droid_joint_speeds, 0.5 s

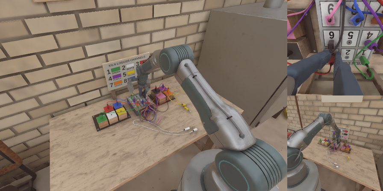R joints 7 61 68 -1 39 14, 772 -94 76, 22 -3 -98, 34 94 4, 12. Torso joints 282. Base. Camera 45 324 760, 66 -40 -64, -54 -84 -3

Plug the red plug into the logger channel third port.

[0.00, -0.02, 0.01, 0.01, 0.01, -0.01, 0.70, 0.001, 0.000, 0.000, 0.000]
